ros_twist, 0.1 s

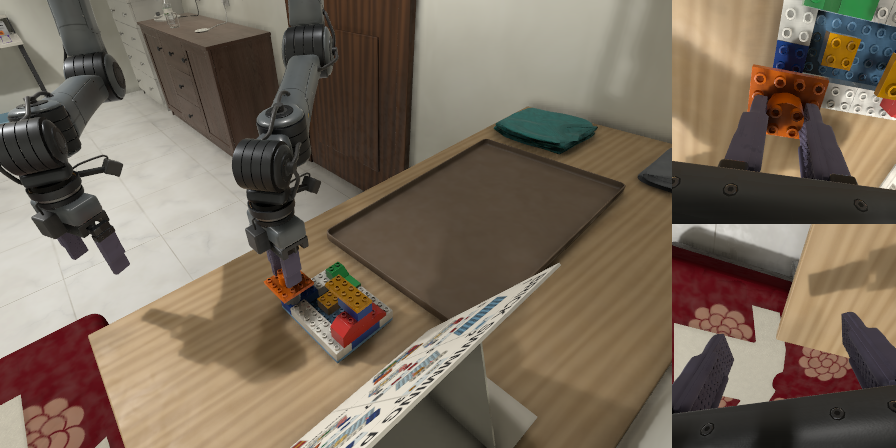R 483 -179 139, 0 0 -100, 50 87 -1, 94. L 531 138 93, 1 0 -100, 82 57 0, 30. Base. Camera 1018 210 560, -79 3 -61, 10 99 -7

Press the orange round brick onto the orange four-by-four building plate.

right_twist: {linear: {x: 0.000, y: 0.000, z: 0.000}, angular: {x: 0.00, y: 0.00, z: 0.00}}
right_gripper: {position: 0.094}
left_twist: {linear: {x: -0.010, y: 0.000, z: -0.019}, angular: {x: 0.00, y: 0.00, z: 0.00}}
left_gripper: {position: 0.020}
cmd_vel: {linear: {x: 0.000, y: 0.000}, angular: {z: 0.00}}
